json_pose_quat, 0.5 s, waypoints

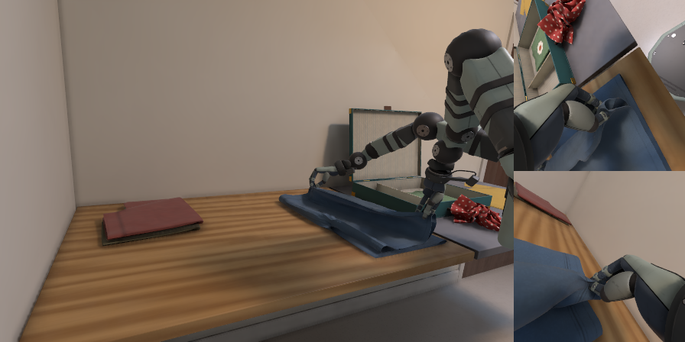R 718 -156 844, 26 36 -89, 88 29 38, 0, tips 14 36 103, 19 46 107, 6 41 104, -11 38 102. L 299 -80 862, 20 42 -89, -5 91 42, 0, tips 14 -37 102, 17 -47 105, 3 -46 105, -11 -41 102. Base. Camera 133 871 1156, 64 -74 -22, -75 -66 5
{"right": {"position": [0.718, -0.156, 0.844], "rotation": [0.007, 0.549, 0.804, 0.230], "gripper": 0.000, "thumb": [0.014, 0.036, 0.103], "index": [0.019, 0.046, 0.107], "middle": [0.006, 0.041, 0.104], "ring": [-0.011, 0.038, 0.102]}, "left": {"position": [0.299, -0.080, 0.862], "rotation": [0.102, -0.002, 0.971, 0.214], "gripper": 0.000, "thumb": [0.014, -0.037, 0.102], "index": [0.017, -0.047, 0.105], "middle": [0.003, -0.046, 0.105], "ring": [-0.011, -0.041, 0.102]}, "base": [0.000, 0.000, 0.000]}

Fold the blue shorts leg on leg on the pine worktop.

{"right": {"position": [0.718, -0.156, 0.843], "rotation": [0.007, 0.549, 0.803, 0.231], "thumb": [0.018, 0.067, 0.084], "index": [0.016, 0.020, 0.094], "middle": [0.004, 0.032, 0.099]}, "left": {"position": [0.298, -0.083, 0.856], "rotation": [0.105, -0.003, 0.970, 0.217], "thumb": [0.017, -0.064, 0.085], "index": [0.017, -0.026, 0.094], "middle": [0.004, -0.036, 0.099], "ring": [-0.010, -0.042, 0.102]}}
